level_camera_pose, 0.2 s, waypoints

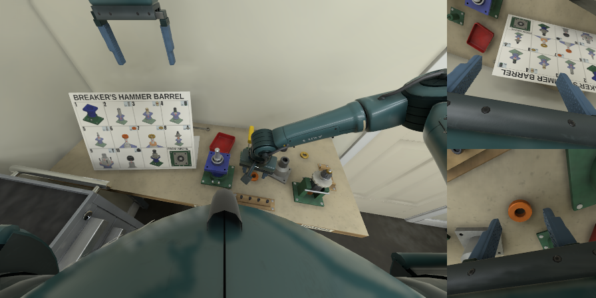R 118 504 307, 6 98 17, -94 0 34, 62. L -182 137 393, 0 100 0, -100 0 0, 110. Base. Head 0 50. Camera 544, 0 77 64, 100 0 0
R529626327506598517406500534062 L454534348500600500400500500110 B500500500 E500500

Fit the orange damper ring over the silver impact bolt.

R530629327 E500499
